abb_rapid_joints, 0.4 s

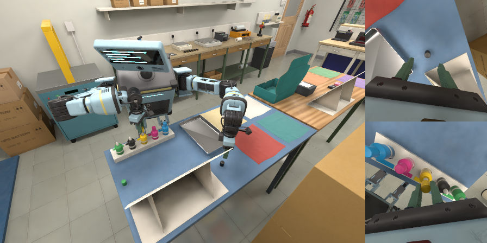R joints 139 31 -88 124 109 -91 34, 368 -89 138, -1 0 -100, 86 -50 0, 22. L joints 132 38 -96 69 -82 94 -88, 629 298 108, 0 0 -100, 87 -49 0, 60. Torso joints 348. Base. Camera 1089 -61 740, -75 22 -63, 29 96 -1
T_ROB_R: MoveAbsJ [139.1,30.7,-87.9,124.1,109.4,-90.8,34.0], vmax, fine, tool0;
T_ROB_R: g_MoveTo 21.6;
T_ROB_L: MoveAbsJ [132.3,37.7,-95.9,69.1,-82.3,93.9,-87.8], vmax, fine, tool0;
T_ROB_L: g_MoveTo 60.3;
Set_torso [347.7];
Set_base [0.0,0.0,0.0];

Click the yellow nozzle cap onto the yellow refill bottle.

T_ROB_R: MoveAbsJ [138.2,30.6,-88.6,124.8,108.1,-90.1,34.5], vmax, fine, tool0;
T_ROB_R: g_MoveTo 0.0;
Set_base [-0.1,0.2,0.0];
